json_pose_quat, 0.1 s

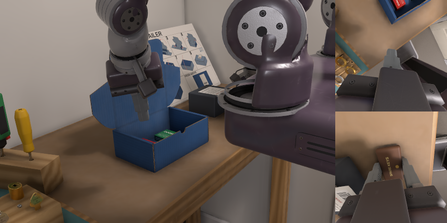R 401 -366 870, 8 0 -100, -100 -1 -8, 50. L 312 200 1058, 24 -34 -91, -65 -75 11, 0. Base. Camera -181 642 1300, 65 -68 -35, -73 -68 -5
{"right": {"position": [0.401, -0.366, 0.870], "rotation": [0.027, -0.709, 0.704, -0.029], "gripper": 0.050}, "left": {"position": [0.312, 0.200, 1.058], "rotation": [0.122, 0.920, -0.330, 0.176], "gripper": 0.000}, "base": [0.000, 0.000, 0.000]}

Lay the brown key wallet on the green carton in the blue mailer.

{"right": {"position": [0.401, -0.365, 0.915], "rotation": [0.020, -0.709, 0.704, -0.007], "gripper": 0.048}, "left": {"rotation": [0.122, 0.919, -0.330, 0.177]}}
